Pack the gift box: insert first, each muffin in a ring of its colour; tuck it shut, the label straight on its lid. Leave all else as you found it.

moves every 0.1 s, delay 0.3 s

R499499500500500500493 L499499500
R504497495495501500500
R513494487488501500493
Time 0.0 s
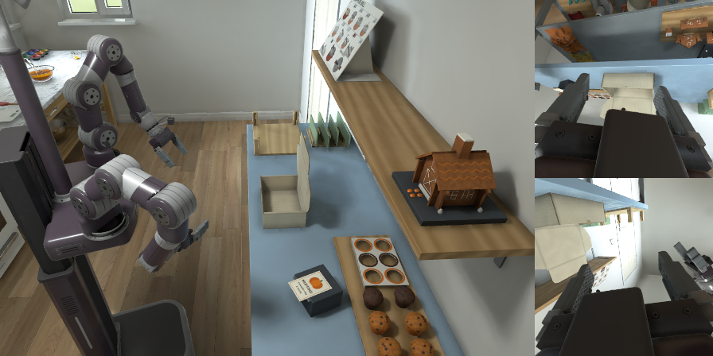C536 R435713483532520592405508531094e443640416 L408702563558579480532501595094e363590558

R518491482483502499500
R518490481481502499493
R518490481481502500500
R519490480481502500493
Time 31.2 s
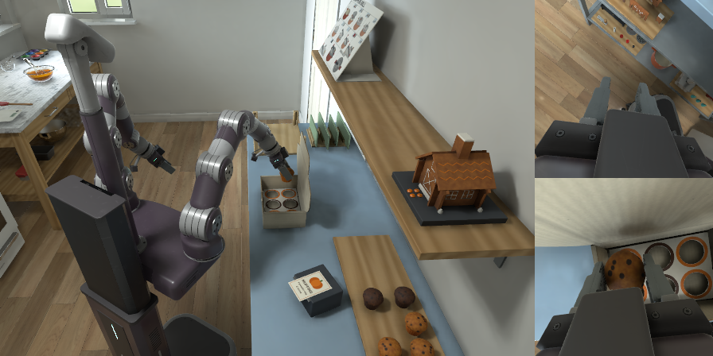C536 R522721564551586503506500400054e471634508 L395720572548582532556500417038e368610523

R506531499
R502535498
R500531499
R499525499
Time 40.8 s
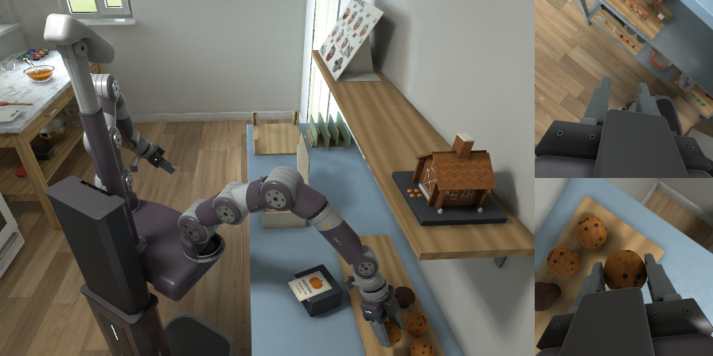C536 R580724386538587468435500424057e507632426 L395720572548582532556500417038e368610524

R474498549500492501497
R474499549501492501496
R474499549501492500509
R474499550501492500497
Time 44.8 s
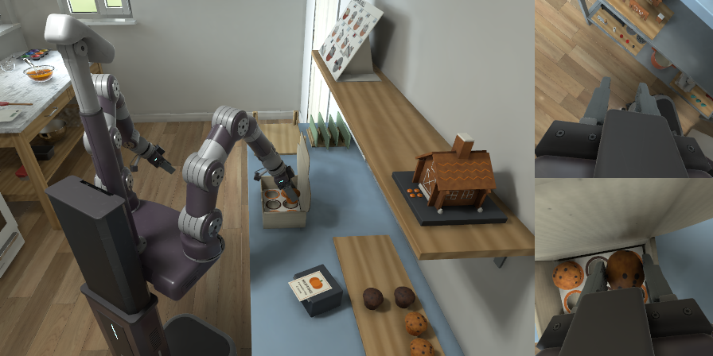C536 R526722529549587501506498400051e472622487 L395720572548582532556500417038e368610523

R499525498
R499518499e506512509
R499512501501500500515e504508507
R500506501e502505504
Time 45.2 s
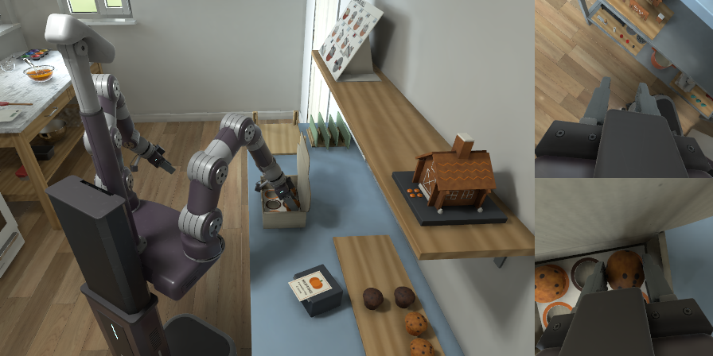C536 R526736529550587498506494400051e476631494 L395720572548582532556500417038e368610523

R500501499500500500500e501502501
Re501500500
hold
hold
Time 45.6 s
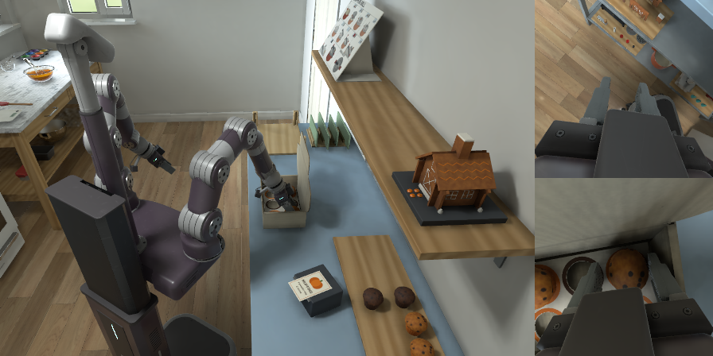C536 R526742530550587498506495400066e477635497 L395720572548582532556500417038e368610524

R499482500
R498465499
R495458492500501500500
R493460484500502500500
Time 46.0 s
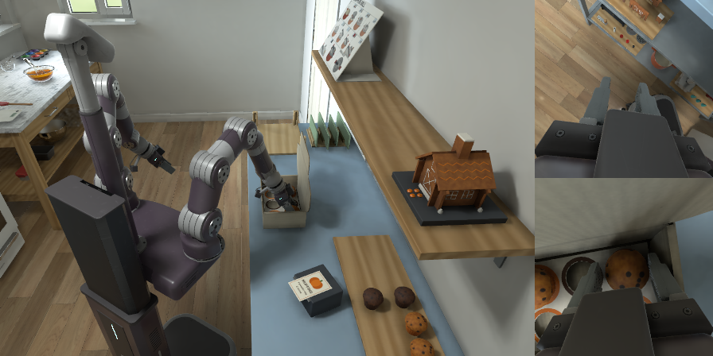C536 R526742530550587498506494400066e477635497 L395720572548582532556500417038e368610524

R494472469500505500500
R497485454500509500500
R500492446500510500500
R501494443500510500500
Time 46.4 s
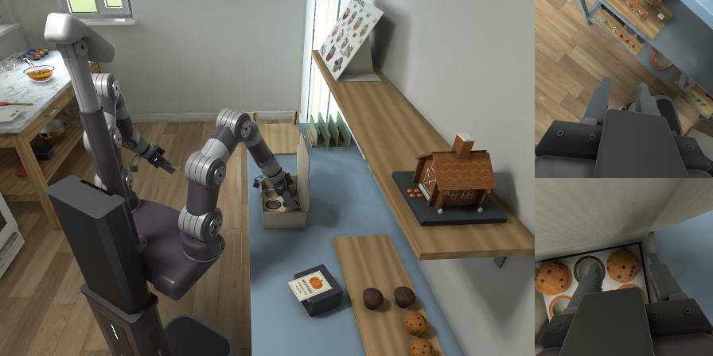C536 R524727527550586498505495400066e473624489 L395720572548582532556500417038e368610524

R503495443500510500500
R506495445500510500500
R512496447500510500500
R517498449500511500500
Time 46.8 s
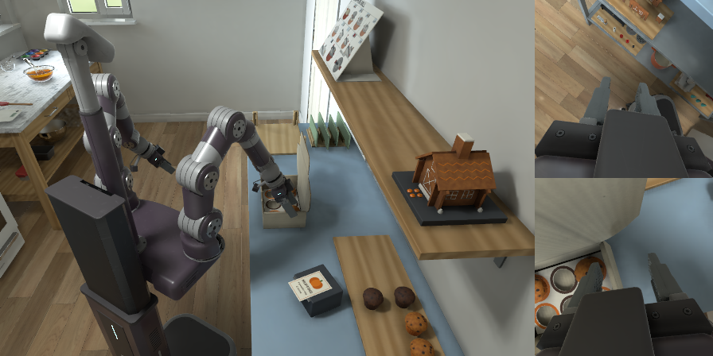C536 R524722506550587493492496400066e470618476 L395720572548582532555500417038e368610524

R522499453500511500500
R527499455499510500500
R532499458499510499500e521501491
R535500459500510499503
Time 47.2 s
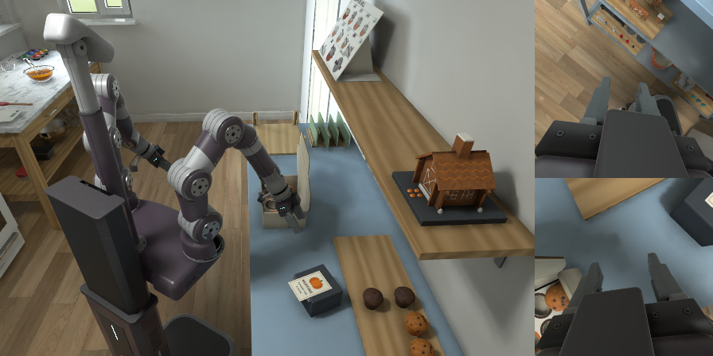C536 R529721484548587487478497403066e469615466 L395720572548582532555500417038e368610524

R538501460500510499500
R540502460500510499500
R540501461500510499500
R540501461500510499500
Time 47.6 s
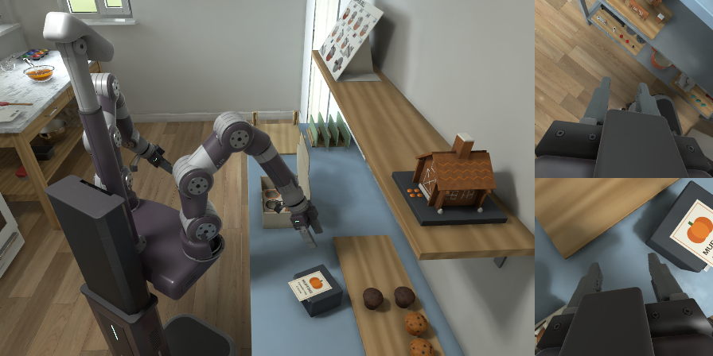C536 R542721466545587480464498407069e477616461 L395720572548582532555500417038e368610524

R540500461500510499500
R540500461500510499503
R540501461500510499500
R540501461500509499500
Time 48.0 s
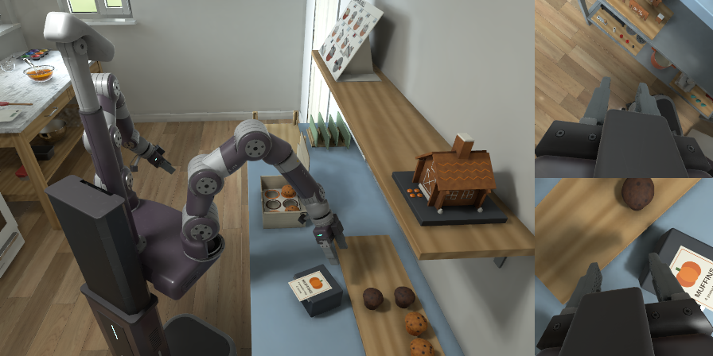C536 R559722449542587474450498413069e490620457 L395720572548582532555500417038e368610524

R541501461500509499500
R540501461500510499500
R539500462500510499500
R539500462500509499500
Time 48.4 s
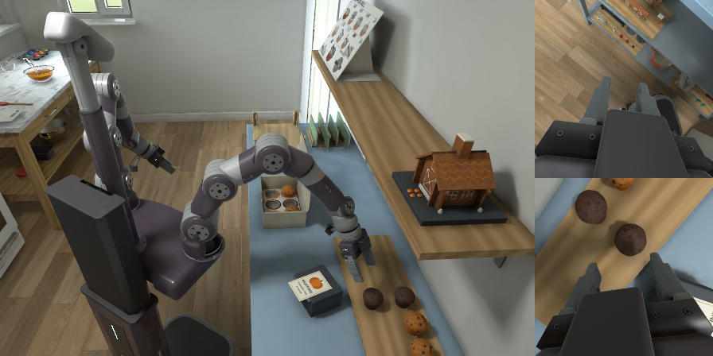C536 R576723433538587469438499421072e503627450 L395720572548582532555500417038e368610524

R540501461500509499500
R537501464500509499500
R522501478
R507499492
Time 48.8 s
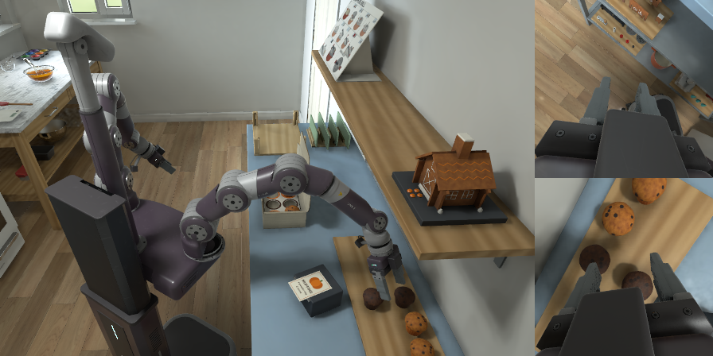C536 R594724417533588465428499431072e515639443 L395720572548582532555500417038e368610524

hold
hold
R499499500500501499500
R500500499
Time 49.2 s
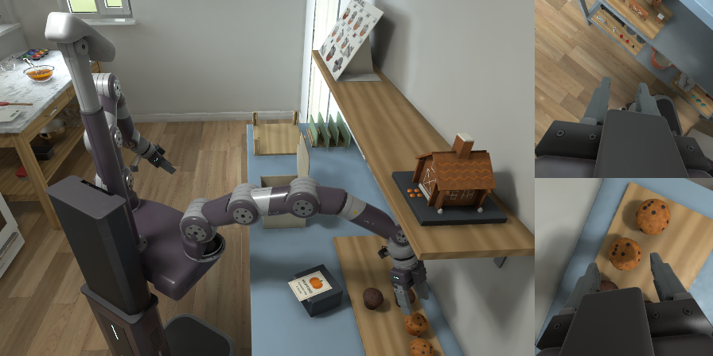C536 R604724407530588463422499437072e522651439 L395720572548582532556500417038e368610524

R501508497
R503520494
R504528492
R505528492
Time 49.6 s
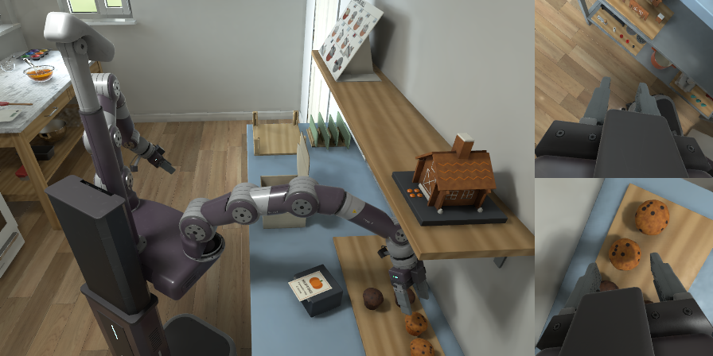C536 R604724407530587462422500438072e522651439 L395720572548582532556500417038e368610524

R504524492
R504521493
R503515495500500500497
R502508497500500500496
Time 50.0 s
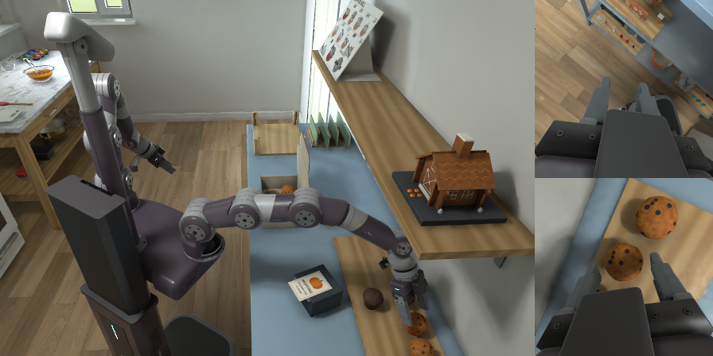C536 R606735404530588462422500438072e525661437 L395720572548582532556500417038e368610524

hold
R499499499500500499497
hold
R498499500500500500497
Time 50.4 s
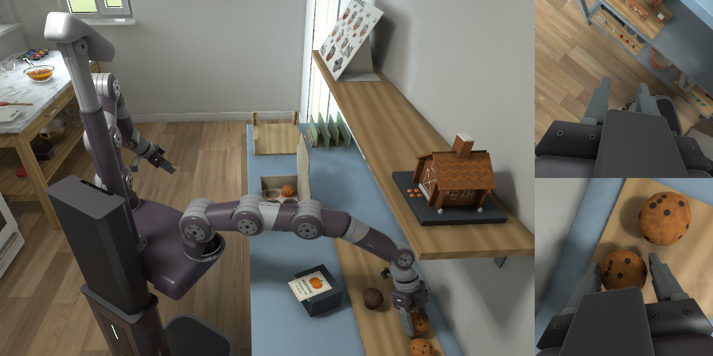C536 R608742402530588462422500438068e527669436 L395720572548582532556500417038e368610524

hold
R499499500500500500497
hold
hold
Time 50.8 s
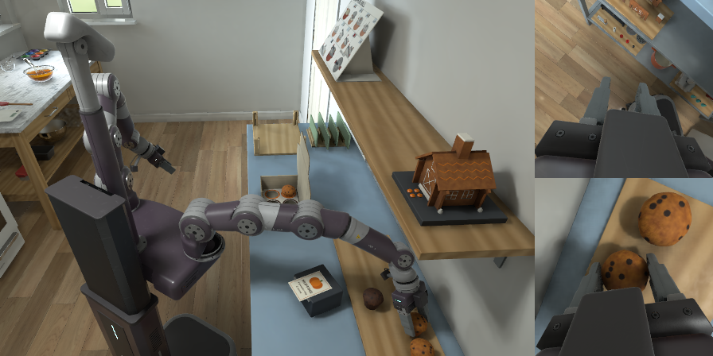C536 R608742401530588462422500438063e527669435 L395720572548582532556500417038e368610524

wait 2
R499499500500500500497
R498498500500500500496
R498498500500500500509
R499498500500500500497
hold
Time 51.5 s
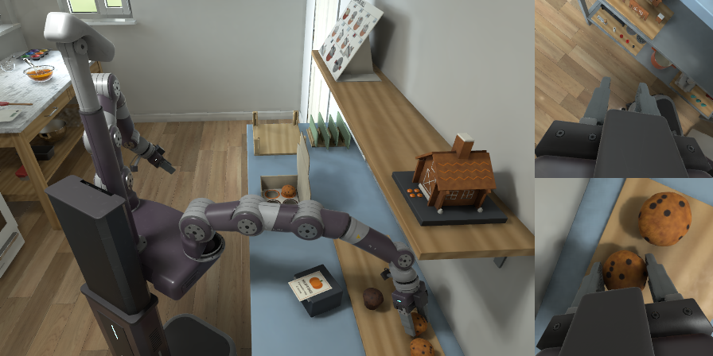C536 R608742401530588462422500438059e527669435 L395720572548582532556500417038e368610524

hold
hold
hold
R496480500
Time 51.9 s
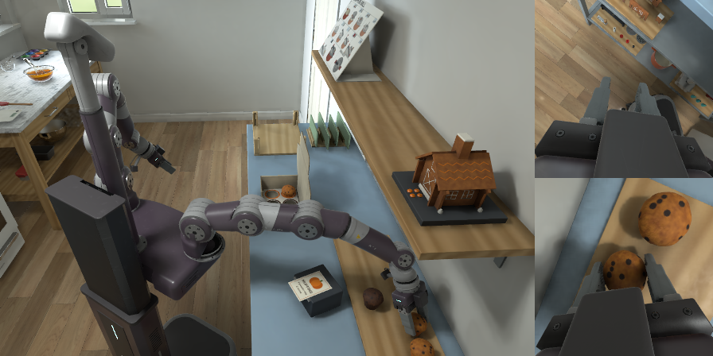C536 R608742402530588462422500438056e527669435 L395720572548582532556500417038e368610524

R494462500
R493454502500500499497
R490459505500499500496
R481471515500497500509
R471483525500495500497
